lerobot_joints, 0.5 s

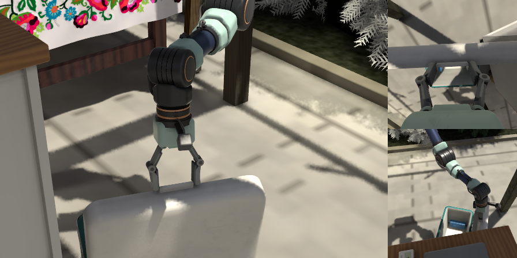R joints -28 40 54 5 -85 141, 518 299 559, 9 15 -98, 92 -39 2, 70. Torso joints 9. Base. Camera 1118 1077 1277, -55 -66 -52, -77 63 1
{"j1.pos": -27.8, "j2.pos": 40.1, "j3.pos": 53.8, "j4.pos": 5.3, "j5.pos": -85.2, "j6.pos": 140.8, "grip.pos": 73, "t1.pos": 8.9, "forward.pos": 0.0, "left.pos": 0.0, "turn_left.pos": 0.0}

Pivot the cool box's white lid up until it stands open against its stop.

{"j1.pos": -29.8, "j2.pos": 46.8, "j3.pos": 40.1, "j4.pos": 4.7, "j5.pos": -77.8, "j6.pos": 142.2, "grip.pos": 62, "t1.pos": 9.0, "forward.pos": -0.1, "left.pos": -0.1, "turn_left.pos": 0.0}
